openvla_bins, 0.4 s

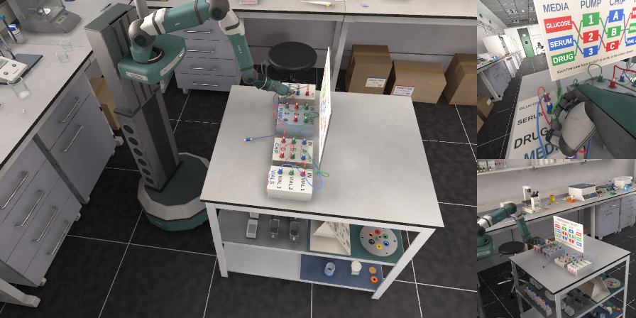R 257 -347 1701, 57 -2 82, 69 56 -46, 1, tips 18 34 106, 21 56 109, 6 46 63. Base. Camera 1173, -5 -65 -76

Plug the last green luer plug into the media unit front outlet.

127 130 128 128 128 128 1 128 133 124 129 123 123 128 128 128 128 128 128
